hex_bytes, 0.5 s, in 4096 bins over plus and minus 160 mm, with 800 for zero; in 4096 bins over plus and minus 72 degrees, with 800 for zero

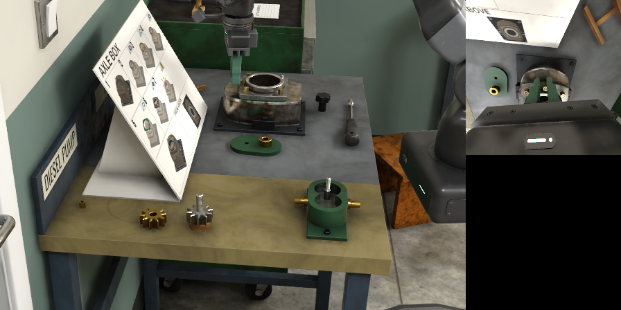R 18 658 1565, -2 100 0, -9 0 100, 13. Base. Camera 1608, 1 48 88, 100 -2 0

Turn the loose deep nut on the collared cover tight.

7F181F7F67FF80A808FF67F78017FE
